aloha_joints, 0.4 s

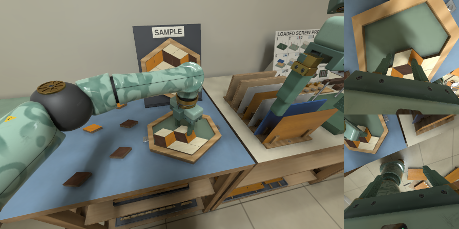R joints 151 60 -94 121 -103 136 -164, 379 -257 280, 0 0 -100, 0 -100 0, 110. L joints 107 -5 -94 64 125 -106 50, 557 -73 38, 0 2 -100, -79 -61 -1, 53. Torso joints 184. Base. Camera 222 -6 421, 73 -5 -68, -7 -100 0
[1.864, -0.095, -1.644, 1.118, 2.188, -1.843, 0.880, 0.49, 2.629, 1.039, -1.641, 2.117, -1.795, 2.374, -2.868, 1.00, 0.184, 0.000, 0.000, 0.000]

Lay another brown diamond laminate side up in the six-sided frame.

[1.876, -0.080, -1.642, 1.143, 2.201, -1.851, 0.892, 0.50, 2.629, 1.039, -1.640, 2.117, -1.794, 2.374, -2.867, 1.00, 0.184, 0.000, 0.000, 0.000]
